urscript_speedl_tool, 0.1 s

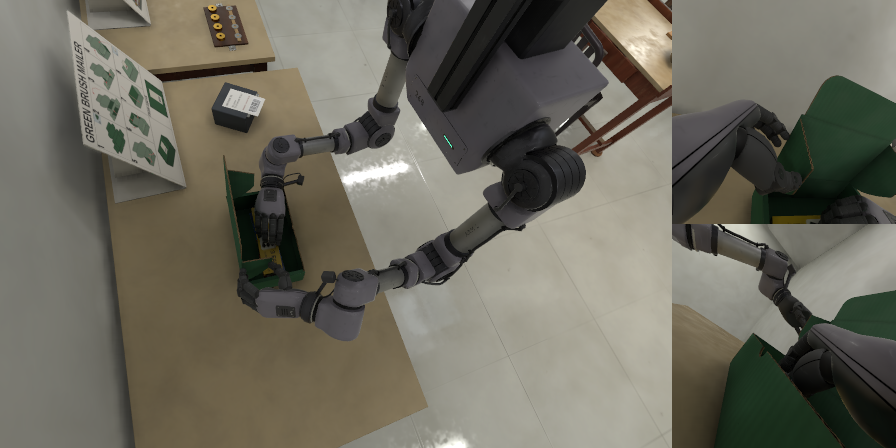R -21 877 326, 2 68 -73, 4 -73 -68, 0, tips 15 49 122, 21 56 126, 5 52 126, -11 51 122, -28 48 109. L -50 751 201, -45 50 74, 89 16 43, 48, tips 14 -15 125, 23 -79 126, 5 -77 125, -14 -78 122, -35 -78 109. Base. Camera 1718, 15 91 40, 99 -17 0

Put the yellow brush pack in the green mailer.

speedl(in_tool([0.002, -0.012, 0.016, 0.00, 0.00, 0.00]), a=5) # right
rq_move(254) # right
set_thumb([0.001, 0.011, -0.004]) # right
set_index([0.000, 0.000, 0.000]) # right
set_middle([0.000, 0.000, 0.000]) # right
set_ring([0.001, -0.008, -0.010]) # right
set_little([-0.006, 0.020, 0.000]) # right
speedl(in_tool([-0.048, -0.008, -0.028, 0.00, 0.00, 0.00]), a=5) # left
rq_move(103) # left
set_thumb([0.002, 0.044, -0.003]) # left
set_index([0.002, -0.036, -0.004]) # left
set_middle([0.000, -0.035, 0.000]) # left
set_ring([-0.005, -0.037, 0.000]) # left
set_little([-0.005, -0.032, 0.000]) # left
set_base([0.000, 0.000, 0.00])
